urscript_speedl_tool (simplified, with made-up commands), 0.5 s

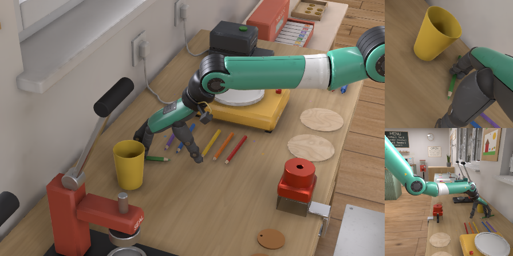R -37 862 1181, 10 99 9, -98 8 17, 119, tips 21 -14 152, 30 130 154, 6 129 154. Camera 887, 1 55 84, 100 -2 0

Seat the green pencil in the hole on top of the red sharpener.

speedl(in_tool([0.059, -0.110, 0.004, 0.04, 0.02, 0.31]), a=5)
rq_move(0)
set_thumb([0.000, 0.000, 0.000])
set_index([0.000, 0.000, 0.000])
set_middle([0.000, 0.000, 0.000])
